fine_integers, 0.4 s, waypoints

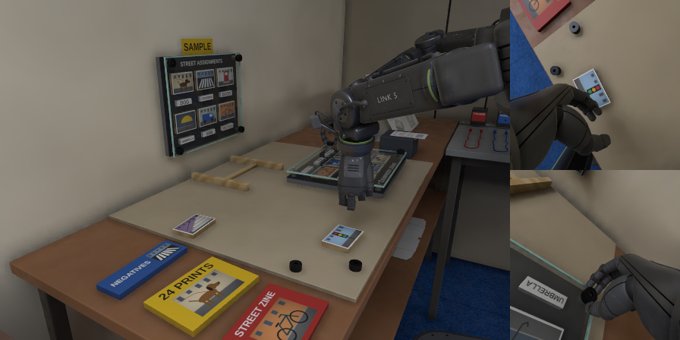R 536 -346 58, 0 0 -100, 93 -36 0, 16, tips 6 26 104, 21 55 106, 5 53 105, -8 35 47, -18 35 43. L 428 217 100, -5 -75 -66, 0 -66 75, 29, tips 13 -19 104, 20 -61 105, 6 -60 106, -8 -34 55, -18 -33 50. Base. Camera 391 951 394, 30 -90 -32, -95 -31 -2
53567,-34607,5803,25920,17738,45,1572,617,2577,10429,2055,5477,10560,480,5341,10538,-844,3519,4702,-1827,3512,4270,42817,21672,9987,22877,-208,-555,2898,1272,-1879,10432,2022,-6065,10505,577,-6010,10554,-849,-3387,5528,-1805,-3295,5024,0,0,0

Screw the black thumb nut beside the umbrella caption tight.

53606,-34413,6729,25941,17792,32,2512,804,2143,10384,2047,5823,10515,481,5915,10475,-855,3505,4688,-1776,3433,4329,42362,24563,9703,23660,-7913,-3141,3073,1283,-1793,10428,2021,-6142,10503,574,-6071,10553,-854,-3410,5493,-1781,-3297,5035,-1,0,0
